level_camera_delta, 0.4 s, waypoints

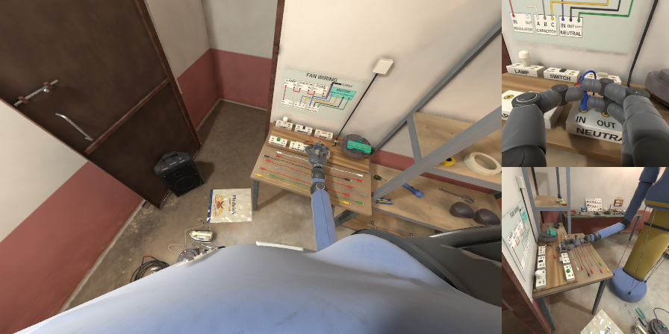R 442 875 729, 21 10 97, 98 -2 -21, 0, tips 0 -14 157, 15 3 159, -15 13 159. Base. Camera 1735, 0 84 54, 100 0 0

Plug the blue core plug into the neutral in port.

R499516499500500500500t500516490i500487492m500484492 B500500500
